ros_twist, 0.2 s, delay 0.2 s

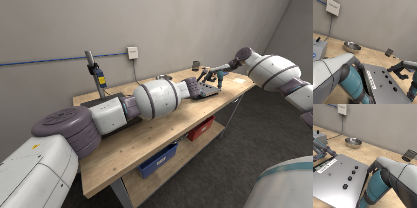R 598 -806 42, 0 26 -97, 100 -7 -2, 85, tips 21 -14 152, 22 130 153, 9 54 93. L 613 -625 48, -5 -82 -57, -100 6 0, 87, tips 21 16 151, 22 -129 153, 9 -54 93. Camera 248 -54 360, 67 -49 -56, -59 -81 0

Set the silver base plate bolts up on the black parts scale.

right_twist: {linear: {x: 0.002, y: 0.004, z: -0.017}, angular: {x: 0.00, y: 0.00, z: 0.00}}
right_gripper: {position: 0.071}
right_thumb: {thumb_x: 0.000, thumb_y: 0.000, thumb_z: 0.000}
right_index: {index_x: -0.002, index_y: -0.006, index_z: 0.001}
right_middle: {middle_x: 0.000, middle_y: 0.000, middle_z: 0.000}
left_twist: {linear: {x: 0.000, y: 0.003, z: -0.017}, angular: {x: 0.00, y: 0.00, z: 0.00}}
left_gripper: {position: 0.071}
left_thumb: {thumb_x: 0.005, thumb_y: -0.003, thumb_z: 0.001}
left_index: {index_x: 0.000, index_y: 0.000, index_z: 0.000}
left_middle: {middle_x: 0.000, middle_y: 0.000, middle_z: 0.000}
